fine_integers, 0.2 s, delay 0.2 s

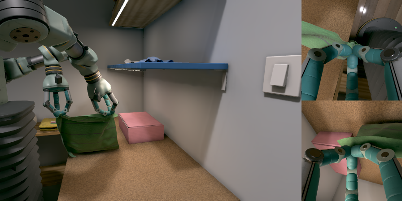R 536 -96 205, 38 24 -89, -74 66 -15, 0, tips 0 -9 143, 6 3 142, -7 5 143. L 346 -96 209, 8 -25 -96, -71 -69 12, 1, tips 0 9 143, 8 -3 143, -8 -3 143. Base. Camera 461 -870 385, 30 94 -17, 95 -31 1
53646,-9590,20467,-11383,24206,714,38,0,-875,14296,641,257,14233,-746,488,14283,34564,-9615,20912,27050,-11160,2556,121,0,940,14270,752,-330,14285,-758,-316,14299,0,0,0

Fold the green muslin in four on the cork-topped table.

54023,-13036,23839,-11372,24223,711,887,0,646,13380,-1365,-762,12712,1334,-767,12681,34795,-13170,24311,27042,-11152,2564,858,0,-534,13376,-1338,790,12677,1422,779,12688,-4,-2,-2
